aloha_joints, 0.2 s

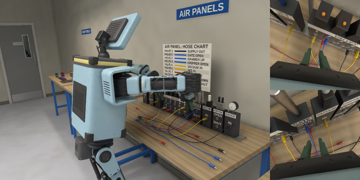R joints 101 44 -102 103 -113 72 -107, 529 -228 1001, 37 -5 -93, -15 -99 0, 26. L joints 104 22 -106 95 -110 73 -93, 530 92 1000, 38 6 -92, 16 -99 0, 27. Torso joints 509. Base. Camera -470 -1133 1471, 51 82 -24, 84 -54 -5
[1.820, 0.391, -1.853, 1.661, -1.927, 1.275, -1.615, 0.24, 1.762, 0.763, -1.772, 1.796, -1.967, 1.256, -1.868, 0.23, 0.509, 0.000, 0.000, 0.000]

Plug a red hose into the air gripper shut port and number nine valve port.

[1.837, 0.456, -1.867, 1.738, -1.928, 1.336, -1.451, 0.24, 1.766, 0.792, -1.772, 1.857, -1.991, 1.336, -1.682, 0.23, 0.508, 0.000, 0.000, 0.000]
